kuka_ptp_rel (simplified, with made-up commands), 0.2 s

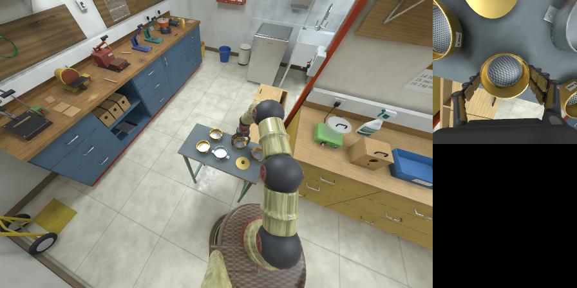R joints -2 52 24 71 1 33 2, 700 23 26, 0 0 -100, 0 100 0, 106. Torso joints 408. Camera 51 195 1025, 54 2 -84, 4 -100 0

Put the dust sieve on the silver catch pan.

PTP_REL {A1 -0.07, A2 -0.58, A3 -0.04, A4 0.35, A5 0.00, A6 0.26, A7 0.07}
GRIP(95.9)
